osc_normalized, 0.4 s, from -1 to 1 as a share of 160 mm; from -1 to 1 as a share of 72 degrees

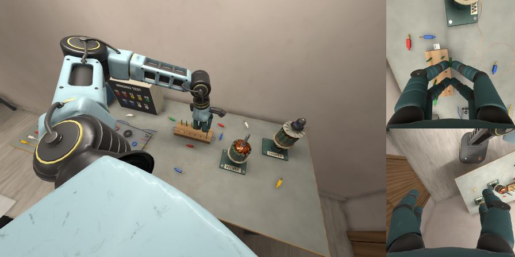R 272 -387 590, 0 0 -100, 0 100 0, 112, tips 19 -66 131, 19 66 131, -19 66 131, -19 -66 131. L 412 264 145, 4 -11 -99, -96 -30 -1, 2, tips 19 8 131, 19 -10 132, -19 -6 130, -19 6 130. Base. Head 42 54. Camera 106 50 648, 43 39 -81, 67 -74 0

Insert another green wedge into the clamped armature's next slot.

[0.002, -0.002, -0.001, 0.000, 0.000, 0.000, -1.00, 0.000, 0.000, 0.000, 0.000, 0.000, 0.000, 0.000, 0.000, 0.000, 0.000, 0.000, 0.000, 0.084, -0.450, 0.355, 0.014, -0.008, -0.185, 1.00, 0.000, 0.000, 0.000, 0.000, 0.000, 0.000, 0.000, 0.000, 0.000, 0.000, 0.000, 0.000, 0.000, 0.000, 0.000, 0.000, 0.000]
